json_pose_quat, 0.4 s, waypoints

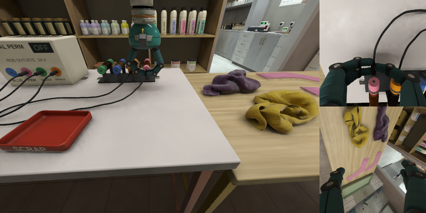R 452 -339 280, 70 -15 -70, 67 49 56, 126, tips 0 -75 146, 12 74 147, -12 74 147. L 565 133 51, 4 3 -100, -18 98 2, 3, tips 0 12 129, 12 -7 130, -12 -8 131. Base. Head 11 35. Camera 194 17 194, 80 15 -58, 19 -98 0
{"right": {"position": [0.452, -0.339, 0.280], "rotation": [0.367, 0.487, 0.782, 0.130], "gripper": 0.126, "thumb": [0.000, -0.075, 0.146], "index": [0.012, 0.074, 0.147], "middle": [-0.012, 0.074, 0.147]}, "left": {"position": [0.565, 0.133, 0.051], "rotation": [0.022, -0.093, 0.995, 0.013], "gripper": 0.003, "thumb": [0.000, 0.012, 0.129], "index": [0.012, -0.007, 0.130], "middle": [-0.012, -0.008, 0.131]}, "base": [0.000, 0.000, 0.000], "head": [0.188, 0.619]}

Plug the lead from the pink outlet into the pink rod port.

{"left": {"position": [0.579, 0.138, 0.051], "rotation": [0.009, -0.091, 0.996, 0.011], "gripper": 0.000, "thumb": [0.000, -0.002, 0.119], "index": [0.012, 0.004, 0.123], "middle": [-0.012, 0.005, 0.123]}}
